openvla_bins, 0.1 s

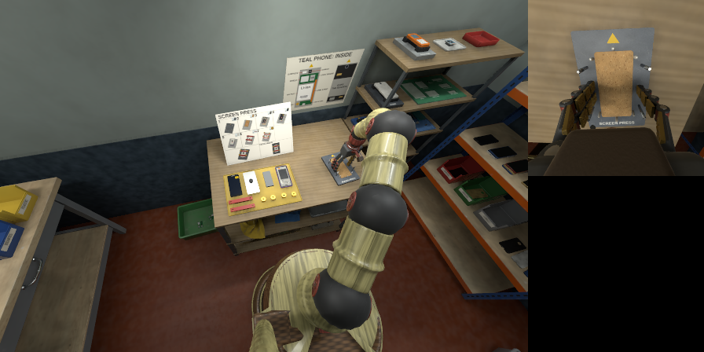R 453 -60 1142, 1 53 85, 95 -27 16, 84. Base. Camera 967, 0 -53 -85

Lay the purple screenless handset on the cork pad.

128 128 128 128 128 128 163 128 128 128
